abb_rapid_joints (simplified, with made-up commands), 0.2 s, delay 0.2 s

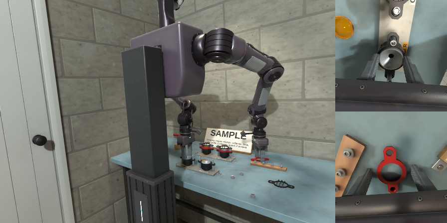R joints 74 22 -127 58 -45 8 8, 528 -224 14, 0 0 -100, 80 60 0, 74. L joints 68 22 -122 113 -58 -34 88, 238 72 62, 0 0 -100, -100 -1 0, 45. Torso joints 884. Base. Camera -600 -560 439, 74 67 -11, 66 -75 -7
T_ROB_R: MoveAbsJ [74.2,22.3,-127.3,58.3,-45.0,7.7,7.6], v10, fine, tool0;
T_ROB_R: g_MoveTo 74.3;
T_ROB_L: MoveAbsJ [68.2,21.9,-122.5,112.9,-58.3,-34.0,87.5], v10, fine, tool0;
T_ROB_L: g_MoveTo 45.5;
Set_torso [884.0];
Set_base [0.0,0.0,0.0];

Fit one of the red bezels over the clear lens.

T_ROB_R: g_MoveTo 50.3;
T_ROB_L: MoveAbsJ [68.2,21.9,-122.5,112.9,-58.3,-34.0,87.6], v10, fine, tool0;
T_ROB_L: g_MoveTo 55.5;
Set_base [-0.1,-0.1,0.0];
